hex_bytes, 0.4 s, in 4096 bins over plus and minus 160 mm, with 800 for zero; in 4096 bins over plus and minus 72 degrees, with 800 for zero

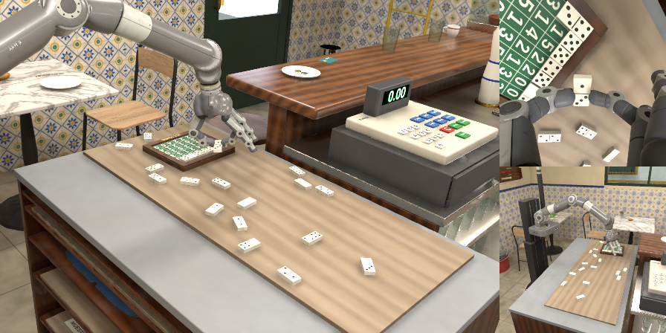R -48 660 1489, 16 98 10, 99 -16 -7, 18, tips 0 -23 158, 30 105 171, 0 18 160, -30 105 171. Base. Camera 738, 3 44 90, 100 -7 0

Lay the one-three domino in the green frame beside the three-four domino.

D0B60D85F7A97E439AFAE800800800800800800800800800800800800800800800
